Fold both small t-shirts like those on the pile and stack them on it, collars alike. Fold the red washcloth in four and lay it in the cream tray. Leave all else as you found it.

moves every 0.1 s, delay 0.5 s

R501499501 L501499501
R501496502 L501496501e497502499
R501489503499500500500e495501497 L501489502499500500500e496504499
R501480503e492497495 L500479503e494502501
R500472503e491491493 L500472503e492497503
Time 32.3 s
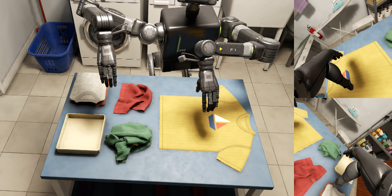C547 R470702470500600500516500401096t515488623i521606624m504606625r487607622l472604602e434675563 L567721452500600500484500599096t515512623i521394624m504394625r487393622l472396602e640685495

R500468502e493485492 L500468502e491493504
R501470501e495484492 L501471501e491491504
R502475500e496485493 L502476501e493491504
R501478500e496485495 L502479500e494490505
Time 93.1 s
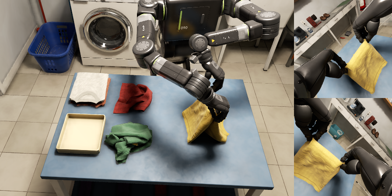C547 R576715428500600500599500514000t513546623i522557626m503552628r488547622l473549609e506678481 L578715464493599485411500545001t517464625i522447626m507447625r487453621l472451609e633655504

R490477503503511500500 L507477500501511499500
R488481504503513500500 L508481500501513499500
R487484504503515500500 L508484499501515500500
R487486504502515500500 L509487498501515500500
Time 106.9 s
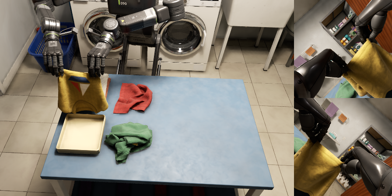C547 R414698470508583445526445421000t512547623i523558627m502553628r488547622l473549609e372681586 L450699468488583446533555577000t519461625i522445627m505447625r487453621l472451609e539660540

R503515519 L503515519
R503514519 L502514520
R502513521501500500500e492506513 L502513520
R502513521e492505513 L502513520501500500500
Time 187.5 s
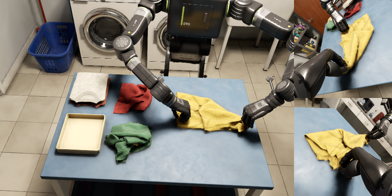C547 R547758460500600500599500513005t515536624i521556626m504557625r488557622l472559609e480700516 L623745443500600500599500515000t515458625i522446626m505449625r487453622l472451609e681682510

Rt500507499m500495500
Rt502520492i499490496m500496498
Rt505537482i497481491m501492495
Rt508548470i496474486m501489493
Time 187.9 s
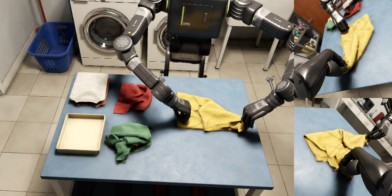C547 R548758460500600500599500513000t515540625i521550625m504551625r488550622l472552609e480700516 L622745443500600500599500515000t515458625i522446626m505449625r487453622l472451609e681682510

Rt508544471
Rt508541472
hold
Rt508540473
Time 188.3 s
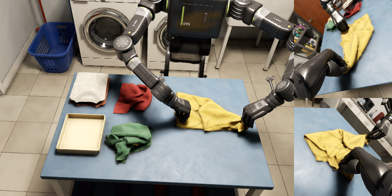C547 R548758460500600499599500513000t514545624i522550626m504547624r488547622l472549609e480700516 L622745443500600500599500515000t515458625i522446626m505449625r487453622l472451609e681682510

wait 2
R497498502 L500496502
R495494502 L500493503
R493487501 L501489504500501500500
R491480501500501499500e491488501 L501486506
R489474501500502499500 L502481508499502500500
R487470501500502500500 L503477510499503500500e507489506
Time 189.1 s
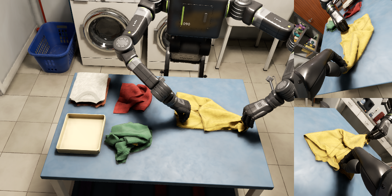C547 R548758460500600500599500513000t514549623i522550626m505547624r488547622l472549609e480700516 L623745443500600500599500515000t515458625i522446626m505449625r487453622l472451609e682681510

R488467502500502500500 L503475512500503500500e506488505
R489466502500502500500 L502475512501502500500
R490466503500502500500t501494502i499500500m499503501r500504500l500501500 L501474513500502500500
R490467505500502500500t501494501l500504500 L502474514500502500500
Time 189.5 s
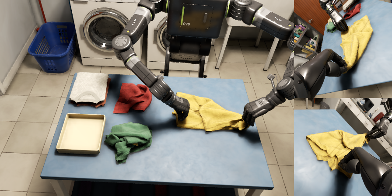C547 R545752460500600500599500512000t514549623i522550626m505547624r488547622l472549609e477696517 L623741445500600500599500513000t515458625i522446626m505449625r487453622l472451609e683680512

R491466508500502500500r500503500 L501473516500502500500
R492467510500502500500t501502498i498495498m500501500 L501474517500502500500
R492468511500502500500t502513495i498490496m500499499 L500474518500502500500
R493468512500502500500t502515493i499489495m500499499e488482506 L501474518500502500500
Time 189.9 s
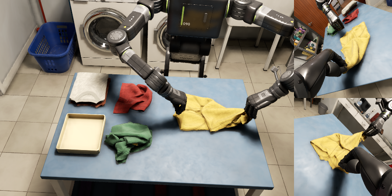C547 R541740460500600500600500509000t514549623i522550626m505547624r488547622l472549609e472690518 L624732448500600500599500510000t515458625i522446626m505449625r487453622l472451609e687675515

R493468514500502500500t502513494i499491496e488483507 L500474518500502499500e507490509
R494468515500502500500t501504498i499495498m499501501e489484507 L500474519500502499500e506490510
R495468515501502500500t500498500i499498500m499502502 L500473519501502500500e506491509
R495468515501502500500 L501473520e507493510
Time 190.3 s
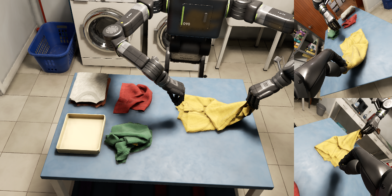C547 R538728463500600499600500507000t515545623i521552626m504548624r488551622l472553609e468685520 L625723454500600499600500508000t515458625i522446626m505449625r487453622l472451609e690673519

R496469516500502500500t500499500i500497499m500502501 L501473520500501500500
R496469516500502500500m500503501 L501473520500501500500
R497469517500502500500t500500499 L500472520
R497469517t500500499i500501500 L500472520500501500500
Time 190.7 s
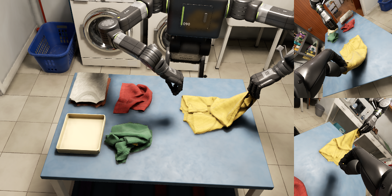C547 R535714468500600499600500504000t514546623i522553626m503548625r488551622l472553609e463679523 L626712462500600500600500505000t515458625i522446626m505449625r487453622l472451609e693669523

R497469518500502500500t500502499i500501500 L500472521500502500500
R498470518t501503499m500499499 L500472521
R498470519e494483508 L501472521
R498471520500501500500e494485508 L501472521500501500500
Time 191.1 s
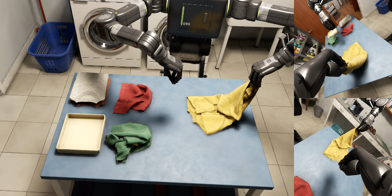C547 R534704474500600500600500501000t514543623i522550626m503550626r488551622l472553609e460674526 L626703468500600500600500503000t515458625i522446626m505449625r487453622l472451609e696667528

R499471521e494487508 L500472522
R499473522500501500500t501503499m500499500e495490507 L500473522
R499472522501501500500e495486507 L500472522
R499473522 L501472522501501500500
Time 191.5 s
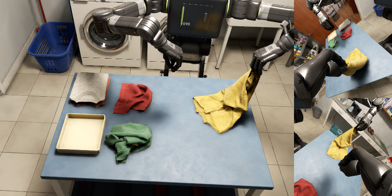C547 R534692480500600499600500499000t513542623i522549625m503551625r488551622l472553609e457669529 L627692476500600499600500502000t515458625i522446626m505449625r487453622l472451609e698665531

R499477520500501500500 L500475520
R499480518500501500500m501498499 L500479517
R500484514 L499484513
R500489510 L500488510
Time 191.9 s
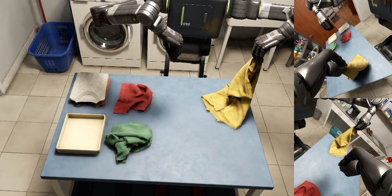C547 R533680489500600499600500497000t513542623i522549625m503551626r488551622l472553609e455663532 L627681485500600499600500501000t515458625i522446626m505449625r487453622l472451609e699663534

R500494506
L500496502
hold
Ri501502501
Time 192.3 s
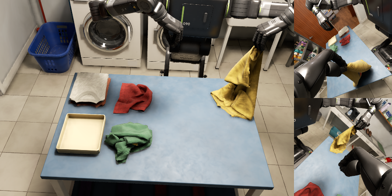C547 R533672496500600500600500496000t513542623i522549625m504550625r488551622l472553609e454660534 L628673492499600500600501500000t515458625i522446626m505449625r487453622l472451609e699662535

R499499501
L499499501
hold
Rt500502499
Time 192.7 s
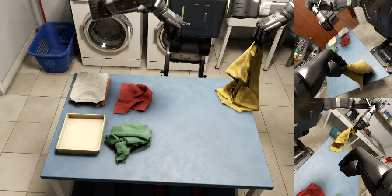C547 R534671497500600500600500496000t513542623i522549625m504550625r488551622l472553609e454659534 L628671493499600500600501500000t515458625i522446626m505449625r487453622l472451609e699661536

hold
hold
hold
Ri499499499 L499499501
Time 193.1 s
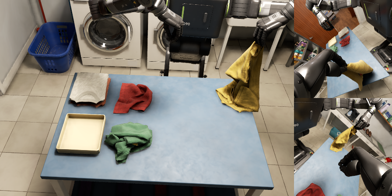C547 R533671497500600500600500496000t513542623i523551626m504550625r488551622l472553609e454659534 L628671493499600500600501500000t515458625i522446626m505449625r487453622l472451609e699661536

hold
hold
Rt500503499
hold
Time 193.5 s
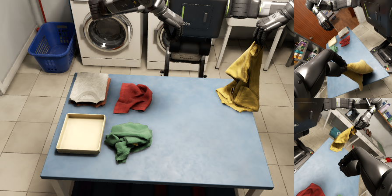C547 R533671497500600500600500496000t513542623i523551626m504550625r488551622l472553609e454659534 L628671493499600500600501500000t515458625i522446626m505449625r487453622l472451609e699661536

hold
R499502501500501499500i501502501 L498494500
R498504501500503499500t500495501i501510502m500506501r499507501l499507501 L497489499499499501500
R496507501500504499500t500480502i501523503m499516502r500515501l498519502 L495483498499498502500e497491498
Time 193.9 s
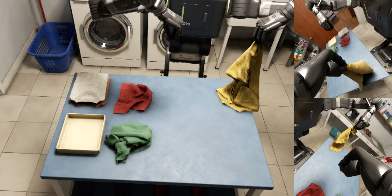C547 R533671497500600500600500496000t513542623i522548625m504550625r488551622l472553609e454659534 L628671493499600500600501500000t515458625i522446626m505449625r487453622l472451609e699661536

R495509501500505498500t500470501i500529501m499524500r500526500l499523501 L493478496500497503500
R494513501500506498500i500524500m500518499r501519499 L491472494500497504500
R494515501499508497500t501487499i499514498m501515499l501512498 L489468492500496505500
R493517501499509497500t501496500i499506498r500506499l502507498 L487466491500495506500
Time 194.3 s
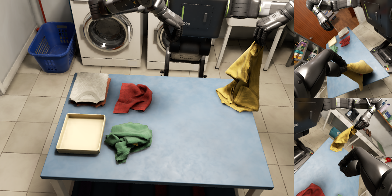C547 R533672497500600500600500495000t513541623i522551626m504551626r487553622l472555610e453660535 L627669493499600500600501500000t515458625i522446626m505449625r487453622l472451609e699661535

R494517501499509497500 L486467490499495506500
R494517501500509497500 L486467488499495506500
R494517501499509497500t501501500i500500499 L486468487499495506500
R493517502499510496500e488507520 L484470486499495507500e488484491
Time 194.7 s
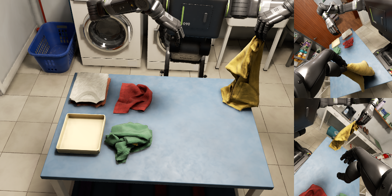C547 R532677497503600500599497487049t513513624i522579627m503575626r488576622l471578610e450663538 L624660490494600500600506505000t515458625i522446626m505449625r487453622l472451609e696656532

R493518501499510496500t501501500 L483472485499495507500
R494517501499510496500 L482473484499495507500
R494517501498509496500i500499500 L481473483498495507500
R494516500498509496500 L481475481498495507500
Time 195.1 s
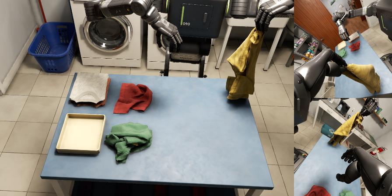C547 R529685497507600498596492473053t514512624i521581626m504580626r488580621l473583609e446667544 L618646485485599498598515512000t515458625i522446626m505449625r487453622l472451609e692651528

R494516499498509496500 L480476480498495507500
R495515499498509496500 L480478479498496506500
R495515499498509496500 L479479479498496506500
R495515498497509496500 L479481478498496507500e484489491
